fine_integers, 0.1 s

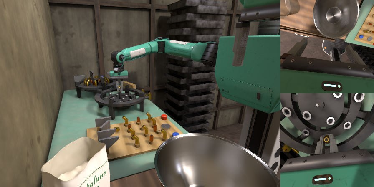R 549 -543 106, 0 0 -100, 97 -25 0, 14. L 507 277 377, 0 0 -100, 0 -100 0, 110. Base. Camera 828 445 420, -38 -87 -32, -92 40 0
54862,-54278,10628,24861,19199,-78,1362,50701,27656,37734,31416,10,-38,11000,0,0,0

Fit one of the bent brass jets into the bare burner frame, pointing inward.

54866,-54300,10508,24858,19197,-76,47,50682,27643,37744,31407,9,-37,11000,-5,13,6
